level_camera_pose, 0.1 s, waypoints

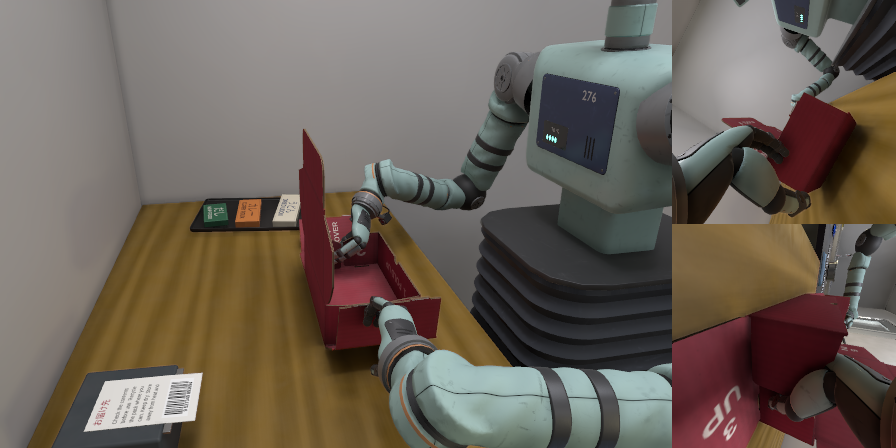R -4 452 851, -73 67 -13, 18 1 -98, 0, tips 13 32 104, 17 41 105, 2 41 104. L 53 389 498, -30 76 58, 0 61 -79, 48, tips 13 -9 104, 18 -70 105, 4 -70 105. Base. Camera 481, 0 40 91, 100 0 0
R499613463427567487518501402000t500500500i500500500m500500500 L513597374470576558500561421048t500500500i500500500m500500500 B500500500

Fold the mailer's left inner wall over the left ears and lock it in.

R498615463425564486519500402000t503528485i498481490m502493496 L510597389471562573494575434048
